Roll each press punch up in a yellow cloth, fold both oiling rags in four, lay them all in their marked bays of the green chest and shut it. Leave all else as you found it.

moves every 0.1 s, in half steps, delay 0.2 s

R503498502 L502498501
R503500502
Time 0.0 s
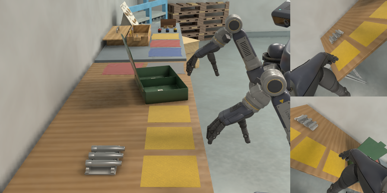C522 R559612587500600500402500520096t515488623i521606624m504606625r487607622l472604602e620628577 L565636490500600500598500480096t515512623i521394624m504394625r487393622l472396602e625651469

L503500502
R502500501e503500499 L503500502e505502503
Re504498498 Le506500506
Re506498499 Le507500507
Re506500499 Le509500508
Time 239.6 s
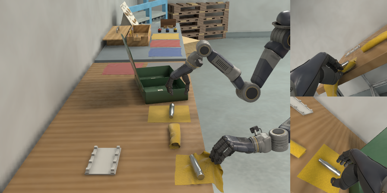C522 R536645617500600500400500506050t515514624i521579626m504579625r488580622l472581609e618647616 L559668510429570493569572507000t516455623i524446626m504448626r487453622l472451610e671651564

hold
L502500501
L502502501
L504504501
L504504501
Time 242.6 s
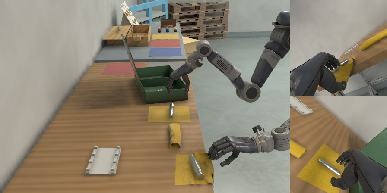C522 R536645617500600500400500506050t515514624i521579626m504579625r488580622l472581609e618647616 L562668510433574494573568506050t515486624i521421625m504421625r488420622l472418609e671650565

L514492500501502491500
L513492499500502493500
L510496499
L507496500501502498500
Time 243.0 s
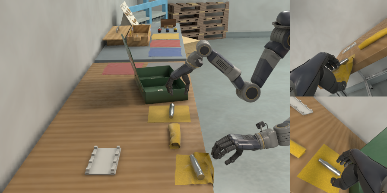C522 R536645617500600500400500506050t515514624i521579626m504579625r488580622l472581609e618647616 L565667510437578495578563506050t515486624i521421625m504421625r488420622l472418609e671650565

hold
hold
L503498499498500499500
hold
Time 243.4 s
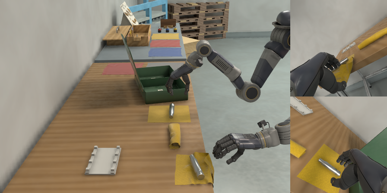C522 R536645617500600500400500506050t515514624i521579626m504579625r488580622l472581609e618647616 L566667510438578496578562505050t515486624i521421625m504421625r488420622l472418609e671650565

hold
L496498502501500498500
L492496502502500494500
L488494504501500491500e484510492
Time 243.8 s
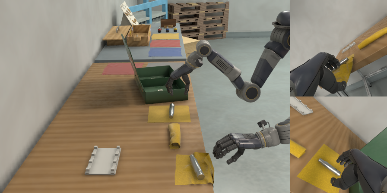C522 R536645617500600500400500506050t515514624i521579626m504579625r488580622l472581609e618647616 L566667510439579496579561505050t515486624i521421625m504421625r488420622l472418609e671650565

L484492506502500487500
L478490507501500484500
L474490507501500481500
L471494504501500481500
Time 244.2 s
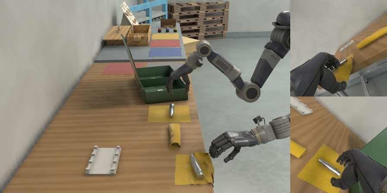C522 R536645617500600500400500506050t515514624i521579626m504579625r488580622l472581609e617647616 L562666511447585497585553506050t515486624i521421625m504421625r488420622l472418609e667654561

L471500504501500481500
L476508503501500484500
L483514501502498487500
L492522502
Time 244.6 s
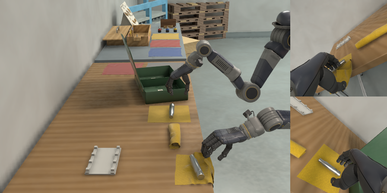C522 R536645617500600500400500506050t515514624i521579626m504579625r488580622l472581609e618647616 L556666512460591497591540506050t515486624i521421625m504421625r488420622l472418609e662659548

L502526501
L514518504
L524508504e505486542
L530502506e507484543
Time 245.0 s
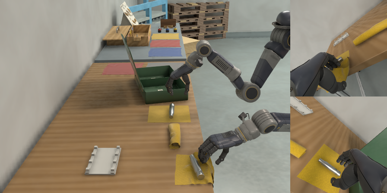C522 R536645617500600500400500506050t515514624i521579626m504579625r488580622l472581609e618647616 L556671512463593498592538507050t515486624i521421625m504421625r488420622l472418609e663659548

L533500505e509484540
L532502507e513482538
L532506507498500503500
L529510507500502507500
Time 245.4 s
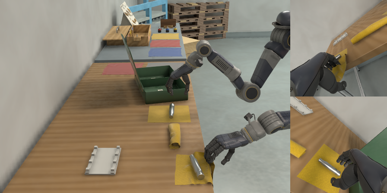C522 R536645617500600500400500506050t515514624i521579626m504579625r488580622l472581609e618647616 L562672513462593498592538507050t515486624i521421625m504421625r488420622l472418609e665655558

L528516509501502510500
L525518509498500511500
L522520510498500511500
L518524509501500510500
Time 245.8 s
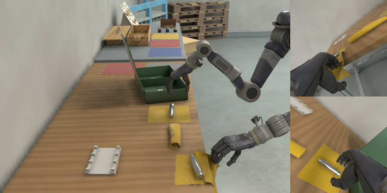C522 R536645617500600500400500506050t515514624i521579626m504579625r488580622l472581609e618647616 L567675515456590497590544506050t515486624i521421625m504421625r488420622l472418609e671650566

L512528511499500512500
L507528512499500512500e515488510
L503526509501500510500e505492511
L503524507499500509500e502494508
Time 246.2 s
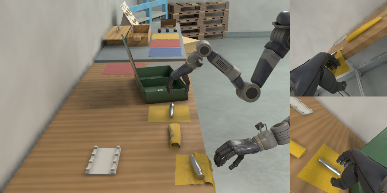C522 R536645617500600500400500506050t515514624i521579626m504579625r488580622l472581609e618647616 L570680518448586497585552505050t515486624i521421625m504421625r488420622l472418609e676647568

L501520506499500509500e501496506
L501518506500500507500e496496507
L501514506499500504500e494496508
L502510504499500504500e497498505
